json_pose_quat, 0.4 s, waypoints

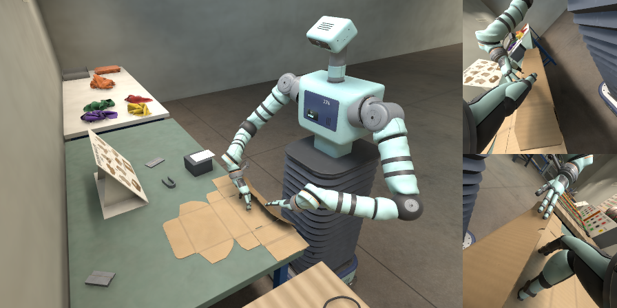R 430 -47 794, 1 1 -100, 9 100 1, 75, tips 12 -3 105, 17 81 107, 2 87 105. L 351 134 806, 2 -4 -100, -28 96 -4, 26, tips 47 -87 62, 22 -120 82, 3 -131 83. Base. Camera 907 751 1576, -41 -77 -50, -87 49 -4
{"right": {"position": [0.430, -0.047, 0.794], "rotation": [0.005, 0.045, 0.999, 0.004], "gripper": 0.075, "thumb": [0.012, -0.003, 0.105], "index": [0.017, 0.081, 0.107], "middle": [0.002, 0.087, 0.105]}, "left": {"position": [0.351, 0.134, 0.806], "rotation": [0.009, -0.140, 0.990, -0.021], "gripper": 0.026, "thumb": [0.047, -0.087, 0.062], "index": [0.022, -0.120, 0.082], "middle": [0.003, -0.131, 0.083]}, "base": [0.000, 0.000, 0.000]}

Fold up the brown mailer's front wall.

{"right": {"position": [0.430, -0.048, 0.787], "rotation": [0.001, 0.044, 0.999, -0.003], "gripper": 0.060, "thumb": [0.012, 0.001, 0.106], "index": [0.017, 0.082, 0.106], "middle": [0.003, 0.084, 0.106]}, "left": {"position": [0.353, 0.138, 0.799], "rotation": [-0.001, -0.150, 0.989, 0.000], "gripper": 0.011, "middle": [-0.005, -0.104, 0.103]}, "base": [0.001, 0.001, -0.001]}
